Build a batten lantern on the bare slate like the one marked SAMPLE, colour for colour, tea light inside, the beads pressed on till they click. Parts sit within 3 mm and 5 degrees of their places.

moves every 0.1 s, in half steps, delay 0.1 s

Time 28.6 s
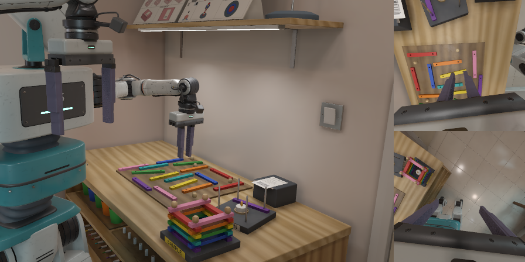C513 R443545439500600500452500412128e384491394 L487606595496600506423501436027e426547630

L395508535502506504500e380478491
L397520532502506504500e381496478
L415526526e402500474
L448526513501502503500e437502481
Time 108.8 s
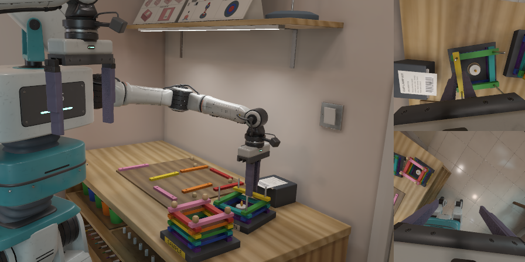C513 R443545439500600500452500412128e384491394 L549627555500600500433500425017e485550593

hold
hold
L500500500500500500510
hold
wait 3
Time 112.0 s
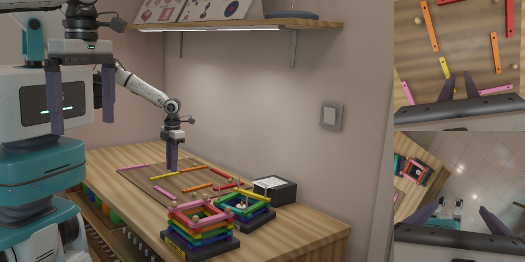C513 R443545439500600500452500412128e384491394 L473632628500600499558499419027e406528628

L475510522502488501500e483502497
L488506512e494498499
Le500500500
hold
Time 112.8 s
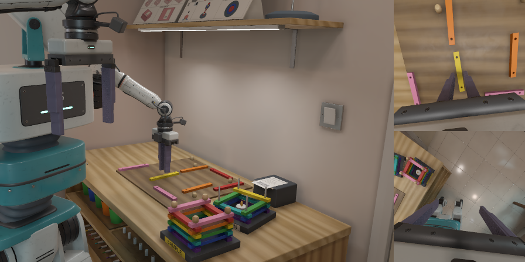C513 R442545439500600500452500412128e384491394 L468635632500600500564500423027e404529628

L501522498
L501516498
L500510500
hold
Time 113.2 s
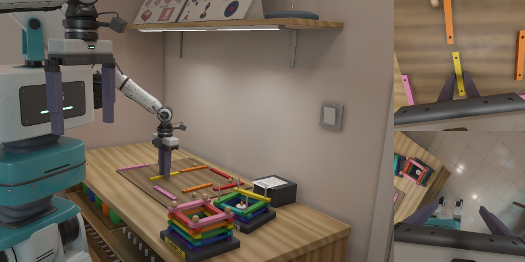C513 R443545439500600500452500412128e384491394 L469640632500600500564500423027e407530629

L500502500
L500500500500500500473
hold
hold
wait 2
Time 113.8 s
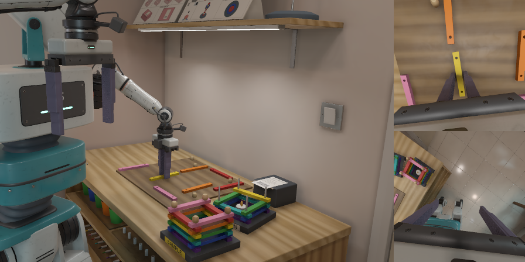C513 R443545439500600500452500412128e384491394 L468641632500600500564500423020e407530629

hold
hold
hold
L501484498
L505466491
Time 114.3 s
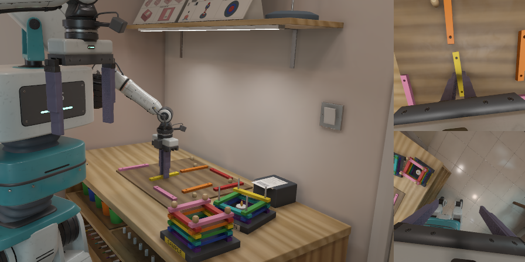C513 R443545439500600500452500412128e384491394 L469640632500600500564500423017e407530629

L518450469500508500500e495488497
L535442446500518500500e510490499
L546444430500528500500e527492502
L552450421499536502500e536498505
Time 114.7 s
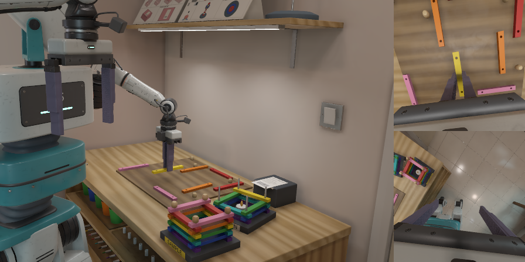C513 R442545439500600500452500412128e384491394 L474629624500600501557501418017e407527628

L554456418500538500500e548504505
L556460414500538500500e557512506
L556462414500538500500
L557464413497538501500
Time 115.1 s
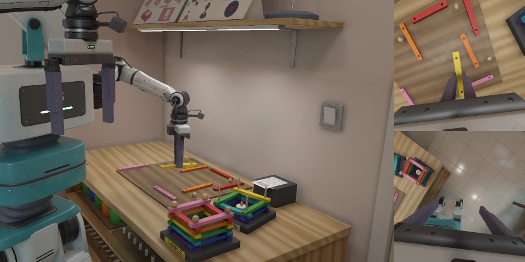C513 R443545439500600500452500412128e384490394 L487618603500600501527501404017e421529630

L555468412497538501500
L557470413500538500500
L558472411500536500500
L558476411498536499500
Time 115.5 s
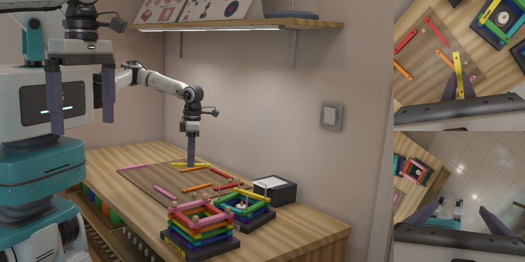C513 R443545439500600500452500412128e384490394 L500612584499600501499501400017e440533627

L558480411498538499500
L559484409500538500500
L559490409500538500500
L559496409499538497500
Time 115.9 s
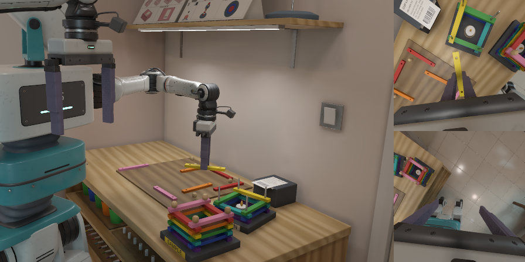C513 R443545439500600500452500412128e384490394 L511608567499600501474500403017e456539621

L559500409499538497500
L559506409501538498500
L557512413500536500500e570520425
L552516421498532499500e558510430
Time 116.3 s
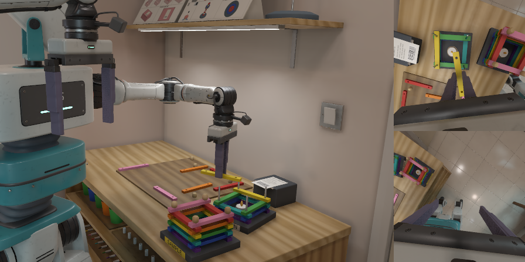C513 R443545439500600500452500412128e384490394 L523609547499600501448501415017e475546607

L539516442499524497500e539510446
L525514462499516497500
L512510479498508499500
L505504491498504499500
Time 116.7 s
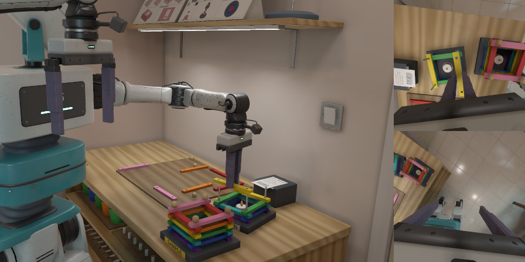C513 R443545439500600500452500412128e384491394 L531612535500600501434501425017e484549594

hold
hold
hold
hold
L499508502
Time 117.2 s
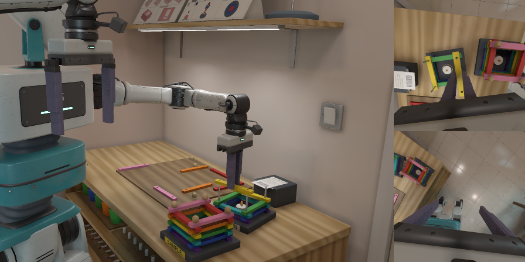C513 R443545439500600500452500412128e384491394 L531612535500600500434500425017e484549594

L499514502
L499518502
L500522500
L500534500
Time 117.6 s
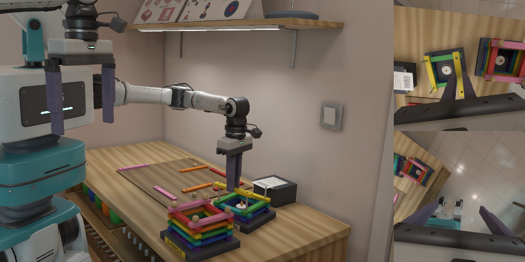C513 R443545439500600500452500412128e384491394 L531615535500600500434500425017e484550594

L500544500
L500546500
L500538500
L500526500
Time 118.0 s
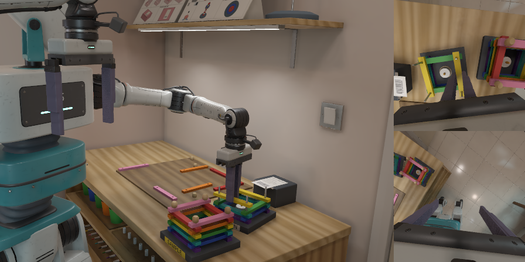C513 R443545439500600500452500412128e384491394 L531624535500600500434500425017e484552593

L500516500
L500508500
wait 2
L500502500500500500510
hold
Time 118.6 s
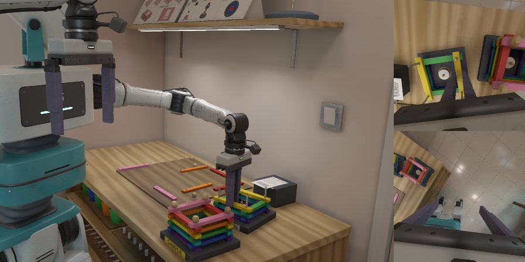C513 R442545439500600500452500412128e384491394 L531627535500600500434500425017e484553593

hold
hold
hold
hold
L500490500
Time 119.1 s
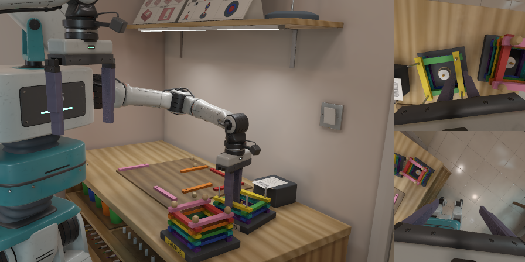C513 R443545439500600500452500412128e384491394 L531628535500600500434500425027e484553593

L500476500
L498454503500494500500
L496432511501484503500
L489424526501474503500
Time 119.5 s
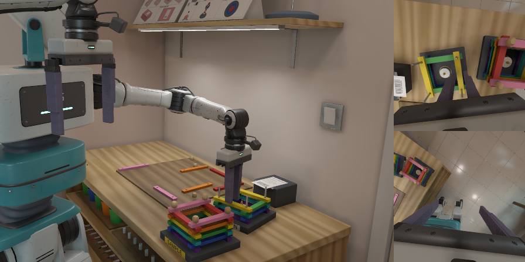C513 R443545439500600500452500412128e384491394 L531622535500600500435500424027e484552594

L481432544500468500500
L475450562500464500500
L469470575500462500500
L466488580502464501500
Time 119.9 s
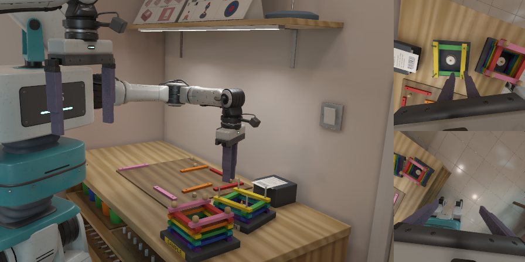C513 R443545439500600500452500412128e384491394 L527608544500600500454500411027e479547602

L465496582501464503500
L467500583499464502500
L465500582500464500500
L465500582502464501500
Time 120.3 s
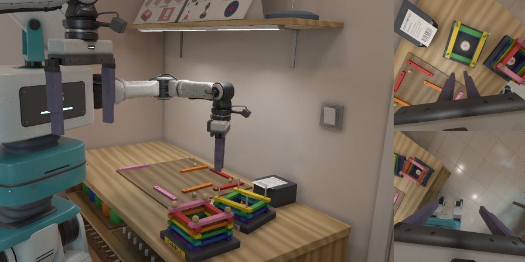C513 R443545439500600500452500412128e384491394 L519606564500600500484500401027e462541617

L465500582502464501500
L465502582500464500500
L465502582500464500500
L466514580499464502500e434484526
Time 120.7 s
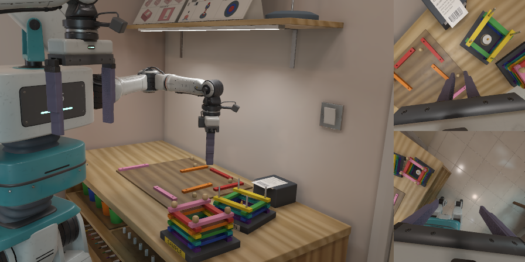C513 R443545439500600500452500412128e384491394 L511606582500600500511500401027e447536625

L469532575499462502500e442490519
L475550562500462500500
L481568547502464501500
L488578532502466501500
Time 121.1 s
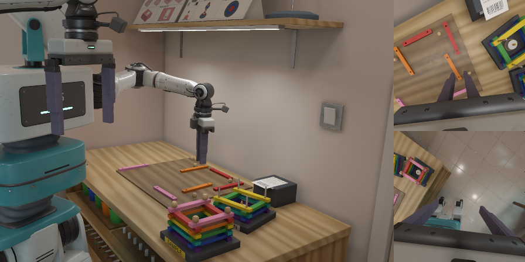C513 R443545439500600500452500412128e384491394 L506613596500600499536499407027e438534628

L492582521500466500500
L497570510501470498500
L498550503501478498500
L499530502500488500500
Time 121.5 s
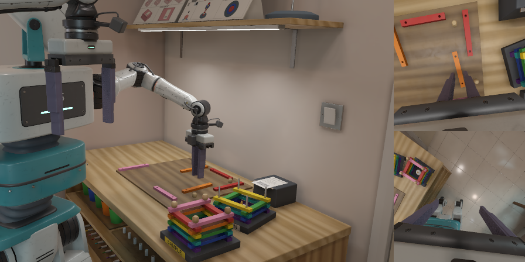C513 R443545439500600500452500412128e384491394 L504629601499600500558500418027e440533627

L500516500500494500500
hold
L500502500
L500500500
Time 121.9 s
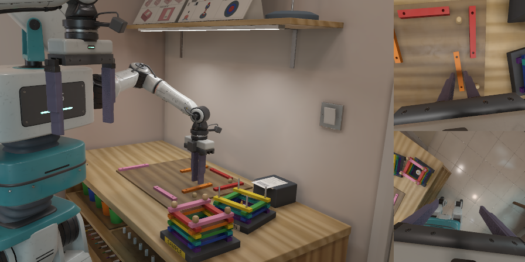C513 R443545439500600500452500412128e384491394 L503634601500600500563500422027e441534627

hold
hold
L500514500
L500528500
L500528500503500499500
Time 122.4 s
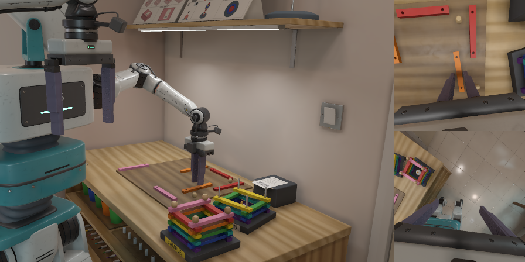C513 R442545439500600500452500412128e384491394 L503636601500600500563500422027e442534627

L500522500
L500516500500500500500
L501510503
L500504500
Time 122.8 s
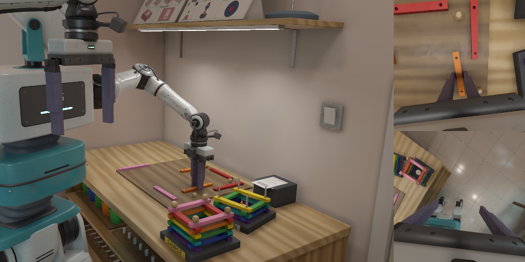C513 R443545439500600500452500412128e384491394 L504640601500600501563500422027e444535626

hold
hold
L500500500500500500473
hold
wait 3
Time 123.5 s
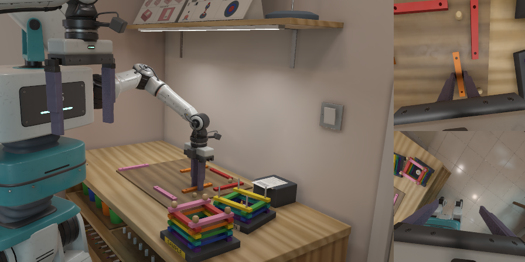C513 R443545439500600500452500412128e384491394 L503641601500600500563500422018e444535626

hold
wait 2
L500484500
L501466498e483498506
L507440488500498500500e483500506
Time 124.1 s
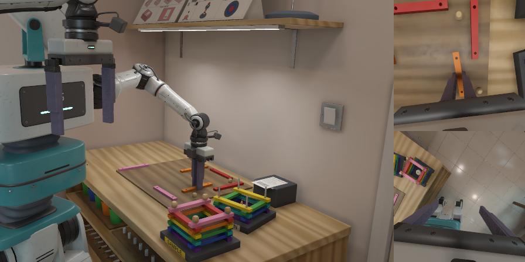C513 R443545439500600500452500412128e384491394 L503640601500600500563500422017e444534626

L515418479e485500505
L524410468500496500500
L533414457499494502500
L543430440499494502500
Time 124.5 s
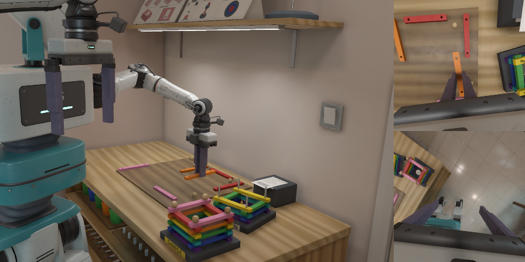C513 R443545439500600500452500412128e384490394 L507623597501600500564500423017e441535627

L553448427500494500500
L558466418
L562478416500496500500
L563488414500494500500
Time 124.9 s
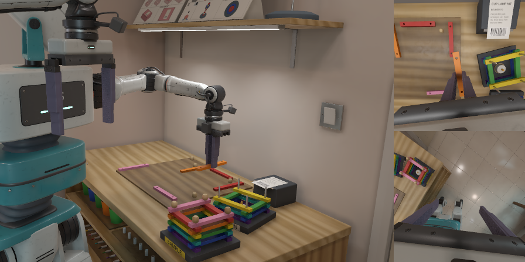C513 R443545439500600500452500412128e384490394 L517611582500600500567500426017e454539622

L561494413500494500500
L563498414501494498500
L563502414501494498500
L563504414501494498500
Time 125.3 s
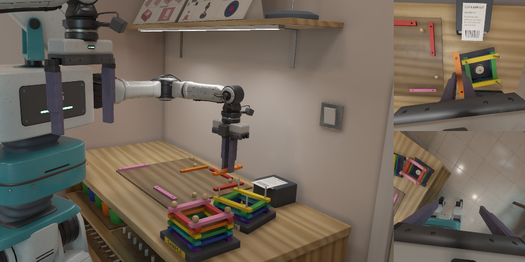C513 R443545439500600500452500412128e384490394 L533609561499600501571501430017e476546605

L562506416499496497500
L558508418499496497500e553506420
L552510429499496497500
L541508447499496497500
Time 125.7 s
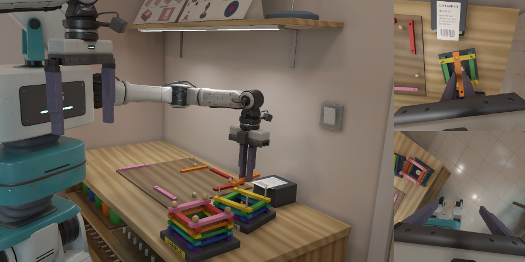C513 R443545439500600500452500412128e384491394 L544611545499600501573501432017e486548591

L525508466
L513506482
L506502494500500500500
hold
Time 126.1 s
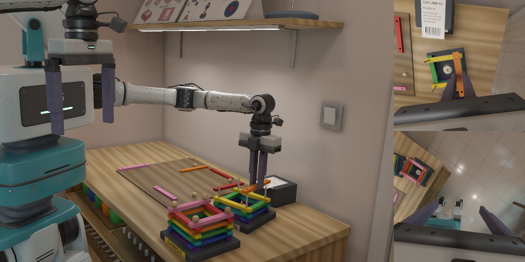C513 R443545439500600500452500412128e384491394 L550612536500600500575500433017e491549581

L500500500
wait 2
L500508500
L500518500500498500500
L500526500
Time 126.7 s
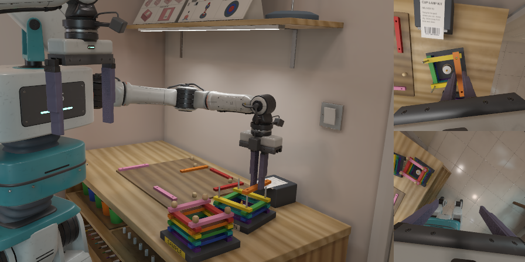C513 R443545439500600500452500412128e384491394 L551613536500600500574500433017e491549581

L500530500
L500538500
L500544500
L500536500
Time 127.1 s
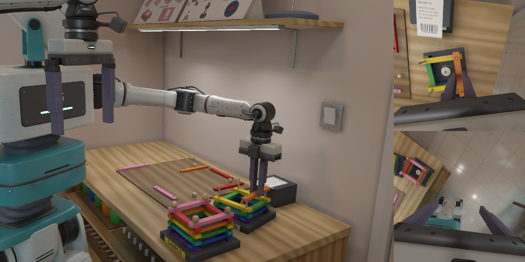C513 R443545439500600500452500412128e384491394 L551620536500600501575501434017e491551580

L500522500
hold
L500502500
hold
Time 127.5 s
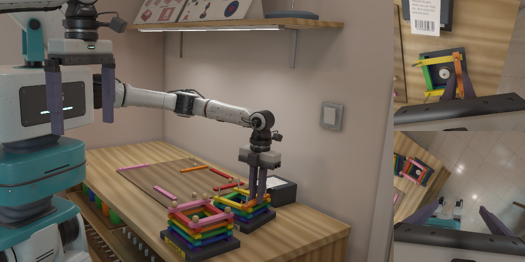C513 R442545439500600500452500412128e384491394 L551625536500600500575500434017e490553580

hold
L500502500500500500510
hold
hold
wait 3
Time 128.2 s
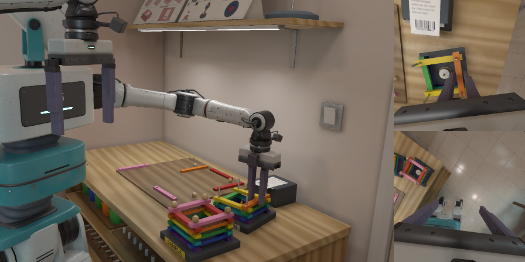C513 R443545439500600500452500412128e384491394 L551625536500600500575501434027e490553580

L500490500
L500476500
L497454510
L488432528500502500500
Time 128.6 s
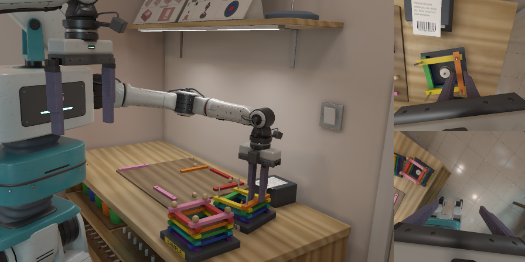C513 R443545439500600500452500412128e384491394 L550620537500600500575500434027e490551581

L477430554500504500500
L470446578500506500500
L464464592
L460478597499504502500
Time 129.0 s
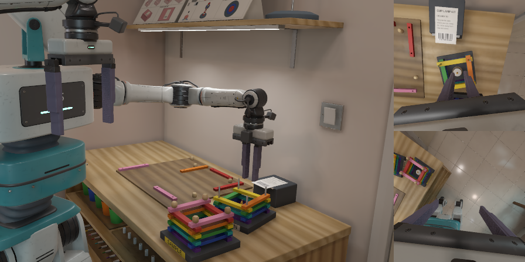C513 R443545439500600500452500412128e384491394 L545608549501600500573500432027e486547591

L459490599499506502500
L458496598
L459500599502504501500
L459500599502506501500
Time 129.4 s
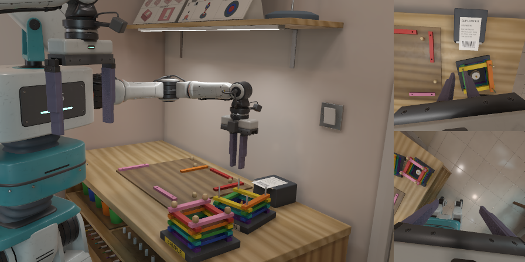C513 R443545439500600500452500412128e384491394 L535606574501600500570500429027e470544611

L458500601501506503500
L459500599499504502500
L459500599500504500500
L459500599500506500500
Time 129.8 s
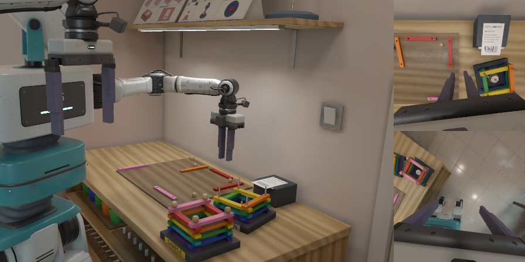C513 R443545439500600500452500412128e384491394 L526606595500600500568500426027e455539621

L458500601e441484528
L459500599500504500500e442488523
L459500599502506501500e447492519
L458500601502504501500
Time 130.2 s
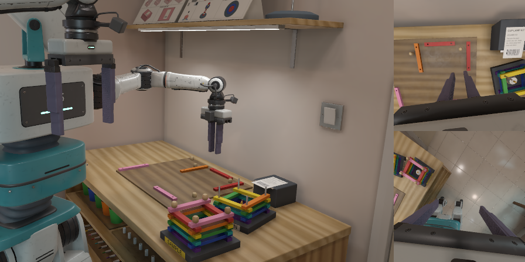C513 R443545439500600500452500412128e384491394 L517606617500600500564500424027e443536627

L459502599500504500500
L459506599500504500500
L460514597502506501500
L461526596502506501500
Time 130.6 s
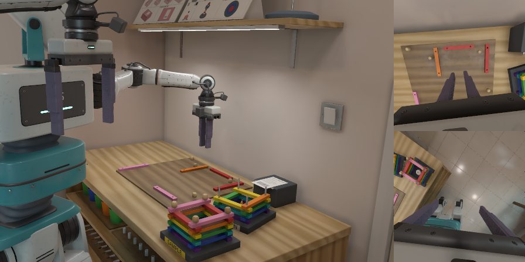C513 R443545439500600500452500412128e384490394 L509607636500600500562500422027e436534628

L466544589500504500500
L469562579500504500500e493514500
L476576560503506499500e506520501
L484584539e514518499
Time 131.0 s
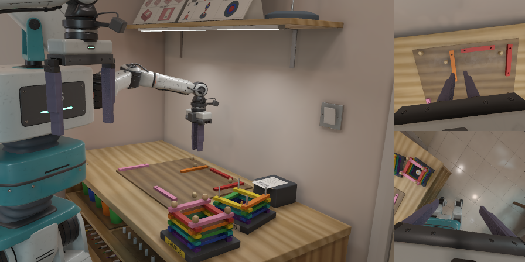C513 R442545439500600500452500412128e384491394 L501621656500600500559500419027e434536629

L491576523500504500500e516516496
L497554510
L501532503
L500516500
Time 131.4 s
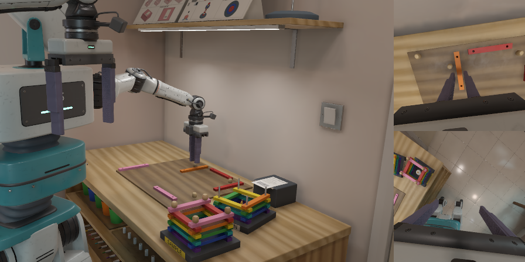C513 R443545439500600500452500412128e384491394 L500633659500600499557500418027e437539628

L500506500
hold
hold
hold
L500514500503502499500
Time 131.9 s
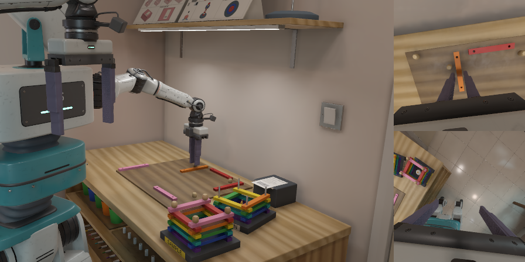C513 R443545439500600500452500412128e384491394 L500634659500600500557500418027e438539628

L500526500
L500528500
L500522500
L500516500
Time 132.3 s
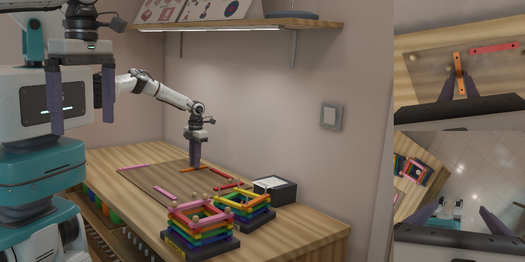C513 R443545439500600500452500412128e384491394 L500638659500600501557501418027e439540628

L500510500
L501506498
hold
hold
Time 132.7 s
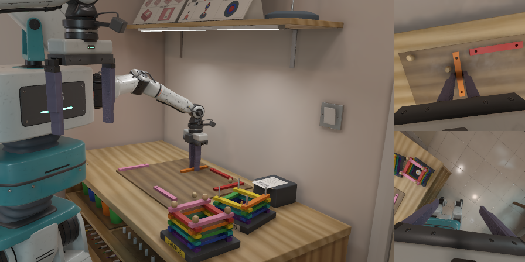C513 R443545439500600500452500412128e384491394 L500641659500600501557501418027e440540627

L500500500500500500473
hold
hold
hold
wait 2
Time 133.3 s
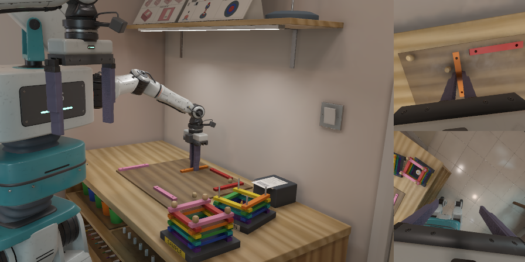C513 R443545439500600500452500412128e384491394 L500641659500600501557501418017e440540627

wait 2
L501482498
L502464489
L508448463500498500500
L517438436500496500500e471484506
